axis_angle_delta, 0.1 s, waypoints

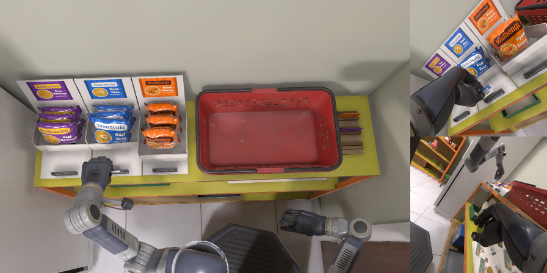R 248 -54 727, -3 50 -87, -6 86 50, 18, tips 15 30 124, 21 63 125, 4 63 126, -13 64 121, -28 66 109. L 280 539 940, 15 7 -99, -96 -22 -16, 0, tips 15 -39 124, 21 -52 125, 4 -52 124, -12 -48 122, -28 -50 109. Base. Camera 149 215 2061, 26 5 -96, 21 -98 0

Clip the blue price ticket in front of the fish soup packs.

right position: 0.0 -0.1 0.0; rotation: -0.22 0.23 0.95 0.2; gripper: 1.8; thumb: 0.0 0.1 0.0; little: 0.0 0.0 0.0
left position: 0.0 0.0 -2.5; rotation: -0.36 -0.46 -0.81 0.1; gripper: 0.1; thumb: 0.1 -0.8 -0.3; index: 0.0 0.6 -0.2; middle: 0.0 0.0 0.0; ring: 0.1 0.2 -0.1; little: 0.0 0.0 0.0
base: 0.0 0.1 0.0
